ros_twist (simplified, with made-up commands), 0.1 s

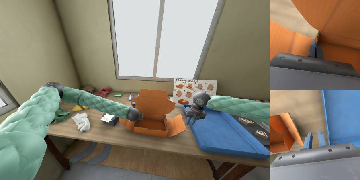R 697 -237 102, 0 5 -100, 9 -99 -5, 20. L 712 164 47, 67 5 -74, 8 -100 0, 2. Base. Camera 149 23 624, 85 23 -48, 26 -96 0

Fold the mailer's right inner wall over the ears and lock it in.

right_twist: {linear: {x: -0.001, y: 0.036, z: -0.017}, angular: {x: 0.39, y: 0.05, z: 0.01}}
right_gripper: {position: 0.020}
left_twist: {linear: {x: 0.000, y: 0.000, z: 0.000}, angular: {x: 0.00, y: 0.00, z: 0.00}}
left_gripper: {position: 0.000}
cmd_vel: {linear: {x: 0.000, y: 0.000}, angular: {z: 0.00}}
